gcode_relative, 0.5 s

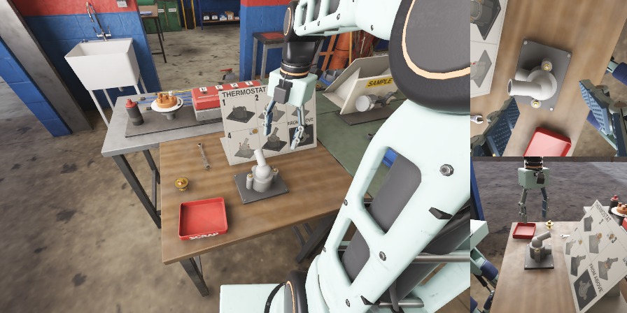R 441 -11 1105, -1 -1 -100, -69 -73 1, 83. Base. Camera 1 133 1459, 71 -1 -71, -2 -100 0

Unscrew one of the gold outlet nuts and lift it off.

G91 G1 X9.7 Y-13.8 Z-76.4 A0.1 B-0.2 C-50.7 S18.9
